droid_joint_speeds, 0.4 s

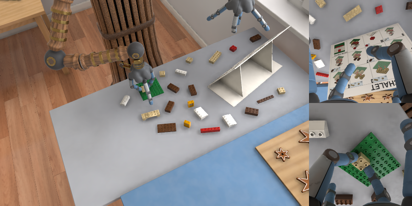R joints 69 40 -122 125 33 -99 -21, 397 -108 34, 0 0 -100, 5 100 0, 26, tips 0 -21 178, 116 0 177, 0 24 178, -116 0 177. L joints 86 77 -93 132 78 -97 -4, 475 411 294, 0 0 -100, -66 75 0, 44, tips 0 32 178, 143 0 160, 0 -32 179, -146 0 158. Torso joints 424. Base. Camera 1342 -357 1197, -56 18 -81, 42 90 -9

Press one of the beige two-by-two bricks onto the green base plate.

[0.00, 0.00, -0.04, -0.05, -0.02, 0.06, -0.01, 0.95, 0.000, 0.000, 0.000, 0.000, 0.000, 0.000, 0.000, 0.000, 0.000, 0.000, 0.000, 0.000, 0.00, 0.00, 0.00, 0.00, 0.00, 0.00, 0.00, 0.77, 0.000, 0.000, 0.000, 0.000, 0.000, 0.000, 0.000, 0.000, 0.000, 0.000, 0.000, 0.000, 0.000, 0.000, 0.000, 0.000]
